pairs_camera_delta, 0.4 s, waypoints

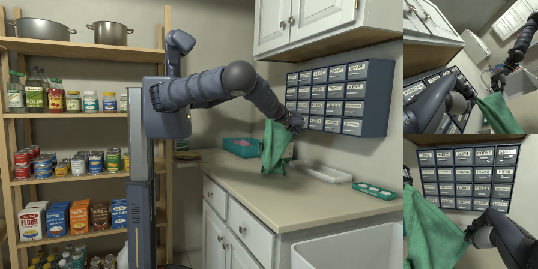R 401 -29 1051, 18 59 79, 92 -39 8, 0, tips 15 39 126, 23 51 126, 4 50 126, -12 47 122, -28 49 109. L 351 -174 1211, 35 82 -46, -40 57 72, 0, tips 12 -44 123, 21 -50 125, 4 -50 125, -13 -47 122, -28 -49 109. Base. Camera 1286, 1 -99 -13

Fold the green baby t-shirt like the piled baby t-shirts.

R: position x=+16 y=-16 z=-10 rotation rx=-3.3 ry=+2.8 rz=-3.4 thumb thumb_x=+2 thumb_y=+19 thumb_z=-7 index index_x=-2 index_y=-11 index_z=-4 middle middle_x=+1 middle_y=-6 middle_z=-3 ring ring_x=+0 ring_y=+0 ring_z=+0 little little_x=+0 little_y=+0 little_z=+0 | L: position x=+17 y=+5 z=+6 rotation rx=-0.9 ry=-10.9 rz=-1.8 thumb thumb_x=+4 thumb_y=-12 thumb_z=-4 index index_x=-1 index_y=+9 index_z=-4 middle middle_x=+0 middle_y=+4 middle_z=-2 ring ring_x=+0 ring_y=-1 ring_z=+0 little little_x=+0 little_y=-1 little_z=+0 | base forward=+0 left=+0 turn_left=+0.0
